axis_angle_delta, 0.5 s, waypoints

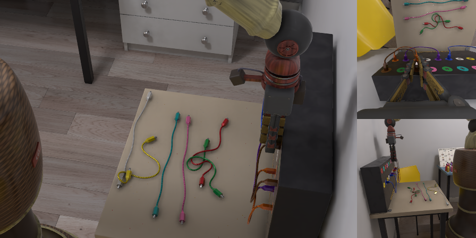R 735 -47 1023, 1 0 -100, 10 99 0, 12. Camera 604 -798 1878, -5 68 -73, 100 7 -1

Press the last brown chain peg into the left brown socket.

position: 0.1 0.0 -0.1; rotation: -0.07 -0.98 -0.16 1.0; gripper: 0.0
